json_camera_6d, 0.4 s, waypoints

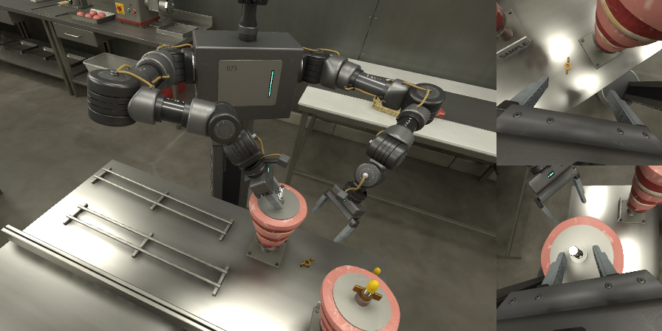R 85 91 786, 50 67 55, -7 66 -75, 50. L 249 185 877, -48 76 44, -40 -63 67, 110. Base. Camera 841, 9 -75 -66
{"right": {"position": [0.085, 0.091, 0.786], "rotation": [0.861, -0.339, -0.379, -0.068, 0.662, -0.747], "gripper": 0.050}, "left": {"position": [0.249, 0.185, 0.877], "rotation": [-0.783, -0.145, -0.605, -0.398, -0.630, 0.667], "gripper": 0.110}, "base": [0.000, 0.000, 0.000]}

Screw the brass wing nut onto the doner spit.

{"right": {"position": [0.057, 0.067, 0.766], "rotation": [0.861, -0.339, -0.379, -0.069, 0.661, -0.747], "gripper": 0.050}, "left": {"position": [0.248, 0.188, 0.877], "rotation": [-0.783, -0.140, -0.605, -0.402, -0.628, 0.666], "gripper": 0.110}, "base": [0.000, 0.000, 0.000]}
